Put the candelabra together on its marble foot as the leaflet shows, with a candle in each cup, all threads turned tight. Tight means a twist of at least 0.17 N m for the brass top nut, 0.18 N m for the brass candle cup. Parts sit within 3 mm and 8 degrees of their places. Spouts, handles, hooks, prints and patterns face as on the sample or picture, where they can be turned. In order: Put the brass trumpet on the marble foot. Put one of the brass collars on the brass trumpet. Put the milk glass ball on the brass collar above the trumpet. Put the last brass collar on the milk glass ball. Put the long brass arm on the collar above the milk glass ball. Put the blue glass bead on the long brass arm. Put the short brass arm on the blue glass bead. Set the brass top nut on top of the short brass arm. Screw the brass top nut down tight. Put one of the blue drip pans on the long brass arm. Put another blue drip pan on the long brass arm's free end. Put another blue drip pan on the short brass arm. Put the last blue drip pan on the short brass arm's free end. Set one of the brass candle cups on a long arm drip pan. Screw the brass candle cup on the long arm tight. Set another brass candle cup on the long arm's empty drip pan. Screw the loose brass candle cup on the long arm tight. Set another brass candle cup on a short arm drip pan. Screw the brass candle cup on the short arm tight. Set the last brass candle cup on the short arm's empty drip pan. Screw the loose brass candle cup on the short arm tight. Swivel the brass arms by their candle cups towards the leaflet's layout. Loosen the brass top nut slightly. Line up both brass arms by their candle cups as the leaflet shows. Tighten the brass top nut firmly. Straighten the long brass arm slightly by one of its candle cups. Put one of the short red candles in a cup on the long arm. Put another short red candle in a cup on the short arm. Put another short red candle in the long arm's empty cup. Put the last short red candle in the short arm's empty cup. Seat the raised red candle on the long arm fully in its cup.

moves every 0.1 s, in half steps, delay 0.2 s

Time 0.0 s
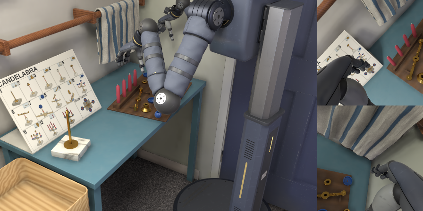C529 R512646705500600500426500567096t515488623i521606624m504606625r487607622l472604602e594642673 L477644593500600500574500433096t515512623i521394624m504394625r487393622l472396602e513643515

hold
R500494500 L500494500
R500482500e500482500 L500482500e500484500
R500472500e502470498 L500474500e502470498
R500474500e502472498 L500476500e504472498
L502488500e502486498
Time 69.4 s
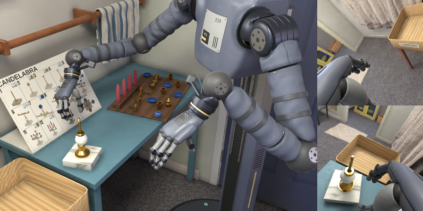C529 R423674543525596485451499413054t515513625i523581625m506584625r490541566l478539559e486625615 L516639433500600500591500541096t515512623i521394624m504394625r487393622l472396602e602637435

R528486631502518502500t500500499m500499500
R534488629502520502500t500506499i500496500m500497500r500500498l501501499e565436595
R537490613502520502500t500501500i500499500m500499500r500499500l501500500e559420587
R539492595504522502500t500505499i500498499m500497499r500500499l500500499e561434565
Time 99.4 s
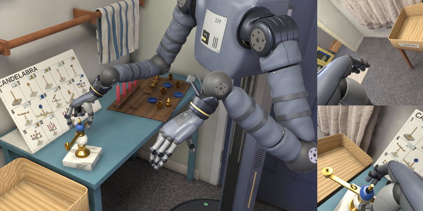C529 R432676524497595468401500510046t515516624i524577626m506577626r490541565l479539559e507644601 L516639433500600500591500541096t515512623i521394624m504394625r487393622l472396602e602638435

R505494544
R504496530
R501498514
hold
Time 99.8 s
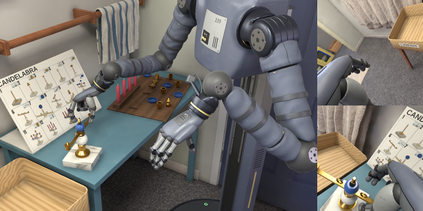C529 R433675534497594467401500510046t515516624i524577626m506577626r490540566l479539560e509642610 L516639434500600500591500541096t515512623i521394624m504394625r487393622l472396602e602638435

R500500500
hold
hold
Re515512483
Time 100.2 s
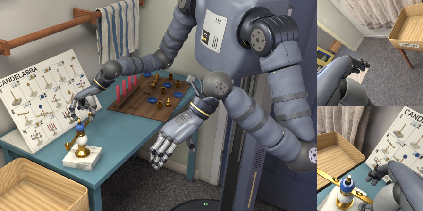C529 R433675535497594467401500510046t515516624i524577626m506577626r490540566l479539560e510642611 L516639433500600500591500541096t515512623i521394624m504394625r487393622l472396602e602638435

Re535526463
Re542530451
Re542528447
Re543524443
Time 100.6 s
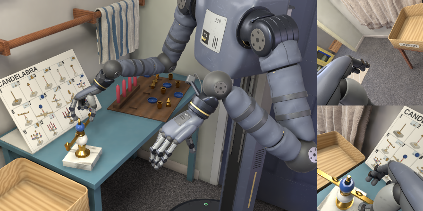C529 R433675536497594467401500510046t515516624i524577626m506577626r490540566l479539560e513645608 L516639434500600500591500541096t515512623i521394624m504394625r487393622l472396602e602638435

Re536520445
hold
hold
hold
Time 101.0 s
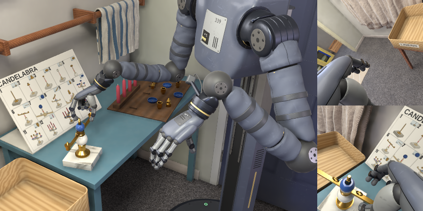C529 R433675536497594467400500510046t515516624i524577626m506577626r490540566l479539560e522650596 L516639433500600500591500541096t515512623i521394624m504394625r487393622l472396602e602638435

R500496502t500501500i500498500m500498500
R500484500t500503500m500498499
R500466500t500508499i499496499m500496498r500500498l500500499
R502438506t500502500i499498500m500498500r501500500l500499500
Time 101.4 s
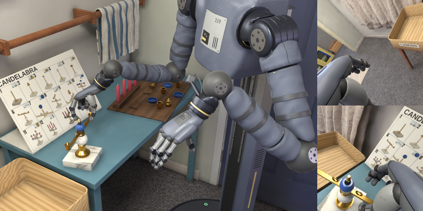C529 R433674536497595468401500510044t515517624i524576626m506576626r490540566l479539560e522650595 L516639433500600500591500541096t515512623i521394624m504394625r487393622l472396602e602638435

R507416515502500500500t500506500i499496500m500496500r500500499l500500499
R513400533504500500500t500498501i500501501m500501501r500500501l500500501
R524398556506500498500t500498500i501502500
R536420583508502499500
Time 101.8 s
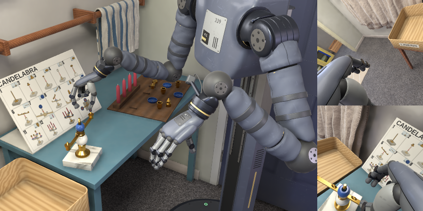C529 R434659538496595468401500510035t515522624i523572625m506572625r490540565l478539559e519650595 L516639433500600500591500541096t515512623i521394624m504394625r487393622l472396602e602638435

R544452602510502499500
R549486614510502497500
R551512620510502497500
R549530618512502497500
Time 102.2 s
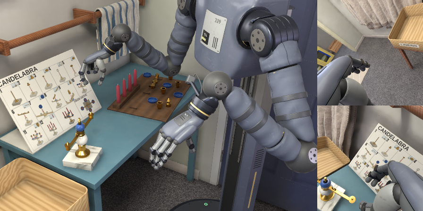C529 R442645557496597474401499512040t515519624i524575625m506574625r490540566l478539560e518647604 L516639433500600500591500541096t515512623i521394624m504394625r487393622l472396602e602638435

R549540614512502497500
R549544612512502499500
R547546614510502499500
R547546614510502499500
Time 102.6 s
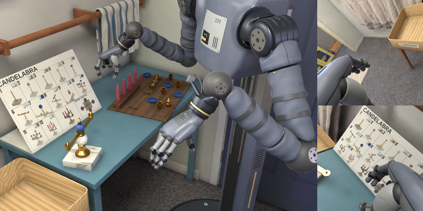C529 R453652584498598482401500513040t515519624i524575625m506574625r490540566l478539560e538642621 L516639433500600500591500541096t515512623i521394624m504394625r487393622l472396602e602638435

R547546614510502499500
R547546612508502499500
R547546612506502498500
R547546614508500499500
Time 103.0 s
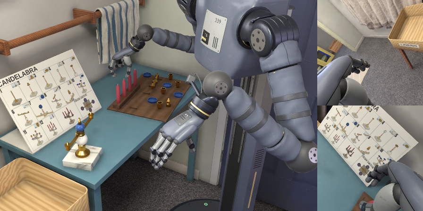C529 R462660606499599489401500514040t515519624i524575625m506574625r490540566l478539560e563632628 L516639433500600500591500541096t515512623i521394624m504394625r487393622l472396602e602638435

R549546614508500499500e554458504
R549544614506502500500e539482485
R547546614504502500500e526504474
R547546614504502498500e512508479
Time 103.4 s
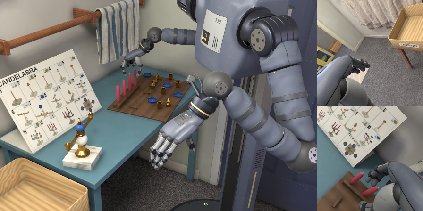C529 R475672635500600494401501515040t515519624i524575625m506574625r490540566l478539560e577622631 L516639433500600500591500541096t515512623i521394624m504394625r487393622l472396602e602638435

R547546612504500498500e501508488
R547548612504500500500e496500506
R547548612504500500500e488492521
R547548614504500498500e478492526
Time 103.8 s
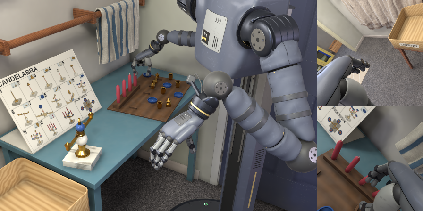C529 R485682660500600496401500516040t515519624i524575625m506574625r490540566l478539560e580622627 L516639433500600500591500541096t515512623i521394624m504394625r487393622l472396602e602638435

R546550610504500498500
R541550595
R534546579504500500500
R524538552
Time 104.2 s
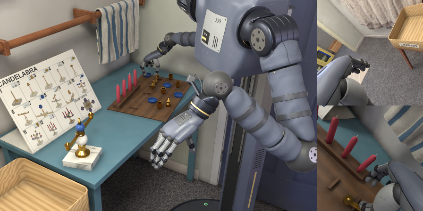C529 R494692682500600498401500516040t515519624i524575625m506574625r490540566l478539560e576621632 L516639433500600500591500541096t515512623i521394624m504394625r487393622l472396602e602638435

R514528529
R505516512502500498500
hold
hold
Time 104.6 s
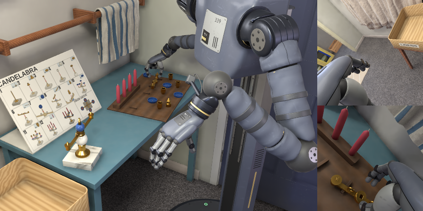C529 R500700695500600499401500516040t515519624i524575625m506574625r490540566l478539560e568624635 L516639434500600500591500541096t515512623i521394624m504394625r487393622l472396602e602638435

R502500498
R502502498
R504512500500502500500
R508522501
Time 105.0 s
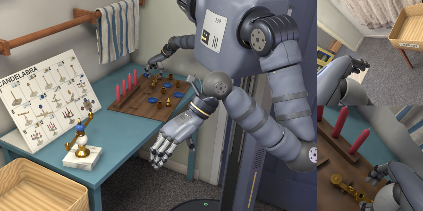C529 R500701695500600500401500516040t515519624i524575625m506574625r490540566l478539560e567624635 L516639433500600500591500541096t515512623i521394624m504394625r487393622l472396602e602638435

R506532500500502500500
R502536500
R500528500
R500518500
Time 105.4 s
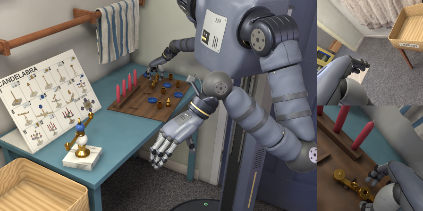C529 R501705695500600500401500517040t515519624i524575625m506574625r490540566l478539560e566626634 L516639433500600500591500541096t515512623i521394624m504394625r487393622l472396602e602638435

R500510500
hold
hold
R500498500
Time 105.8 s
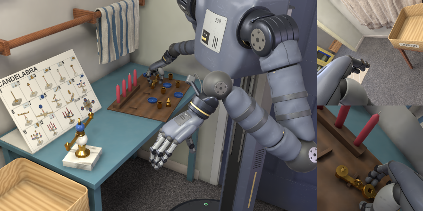C529 R501710695500600500402500517040t515519624i524575625m506574625r490540566l478539560e562628634 L516639433500600500591500541096t515512623i521394624m504394625r487393622l472396602e602638435

Rt500504500i500496500m500496500
Rt500505500i500495500m500495500
Ri500495500m500495500
R498500500t500504500i500495500m500495500
Rt500503500i500495500m500495500
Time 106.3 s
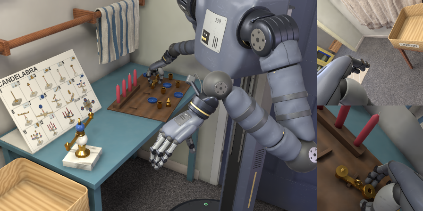C529 R501710695500600500401500517033t515523624i524571625m506570625r490540566l478539560e563628634 L516639433500600500591500541096t515512623i521394624m504394625r487393622l472396602e602638435

R498500500500502500500t500503500i500495500m500495500
R500500500t500503500i500495500m500499500
Rt500499500i499494500
R502500500t500505499i499497499m500496498l501500499
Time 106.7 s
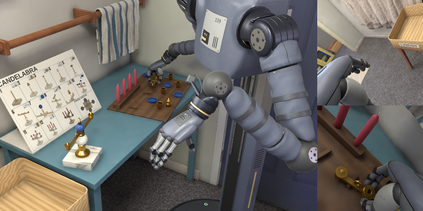C529 R501710695500600500402500518025t515526624i524565626m506566626r490540566l478539560e562628633 L516639433500600500591500541096t515512623i521394624m504394625r487393622l472396602e602638435

R502500500500498500500t501514497i499494498m500492497r500500497l501500497
Ri499495498
Rt501516496i499493498m500493498r500500497l501500497
Rt501516495m500492497r500500497l501500497
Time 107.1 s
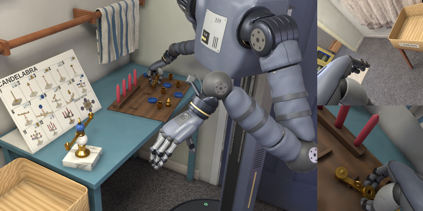C529 R501710695500600500402500517023t515526624i524564625m506565625r490540564l479539558e562628633 L516639433500600500591500541096t515512623i521394624m504394625r487393622l472396602e602638435

R500500500500502500500r500500497
Rr500500497l500500498
Rt501516495i498492497r500500497l500500498
R498498500
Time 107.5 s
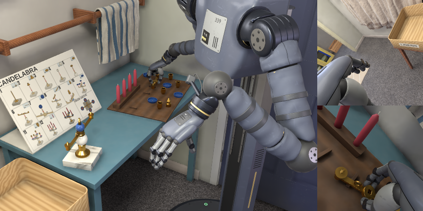C529 R501710695500600500402500518022t515527624i524564625m506565625r490540561l479539555e562628633 L516639433500600500591500541096t515512623i521394624m504394625r487393622l472396602e602638435

R498494500t501517495m500491497r500501498l500501498
R500488500t502518495
R502484500t502520494i499491497m499490496r500501498
R500482500t502522493i499489497m499489495r500501499l500501499
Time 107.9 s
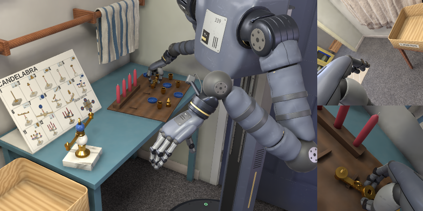C529 R501710695500600500402500518022t515527624i523564625m506565625r490540558l479540553e563628633 L516639434500600500591500541096t515512623i521394624m504394625r487393622l472396602e602638435

R500476498500498502500t502523493m499488495
R498464494r499501499l500501499
R490448475500494500500r499501499
R482434454500488500500
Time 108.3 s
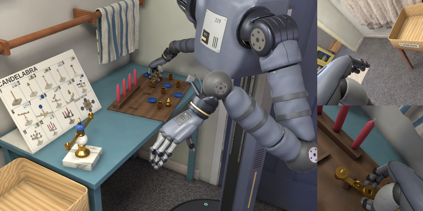C529 R501706695500600500402500518022t515527624i524563625m506565625r491541557l478541551e565626634 L516639434500600500591500541096t515512623i521394624m504394625r487393622l472396602e602638435

R472432428500480500500
R463434405500476500500
R456444390500472500500
R455454386500470500500e516508479
